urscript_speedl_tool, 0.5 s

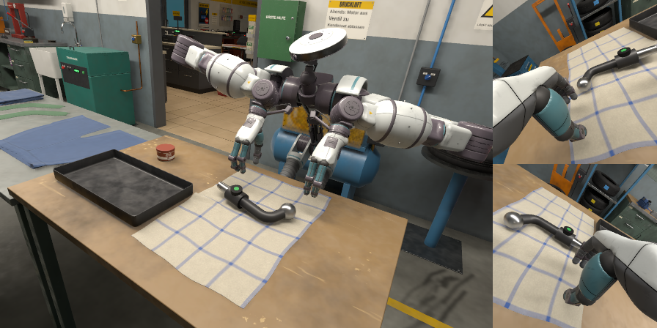R 40 441 917, 5 100 0, -62 3 -79, 64, tips 21 15 153, 30 100 155, 6 101 154. L 242 440 795, -11 99 -1, 39 5 92, 65, tips 22 -15 153, 30 -101 155, 6 -101 154. Base. Camera 515, 3 43 90, 100 -7 0

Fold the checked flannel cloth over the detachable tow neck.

speedl(in_tool([-0.043, -0.100, 0.056, -0.05, -0.06, -0.08]), a=5) # right
rq_move(117) # right
set_thumb([0.000, 0.000, 0.000]) # right
set_index([0.000, 0.000, 0.000]) # right
set_middle([0.000, 0.000, 0.000]) # right
speedl(in_tool([-0.028, 0.071, 0.047, -0.10, -0.15, 0.34]), a=5) # left
rq_move(117) # left
set_thumb([0.000, 0.000, 0.000]) # left
set_index([0.000, 0.000, 0.000]) # left
set_middle([0.000, 0.000, 0.000]) # left
set_base([0.000, 0.000, 0.000])
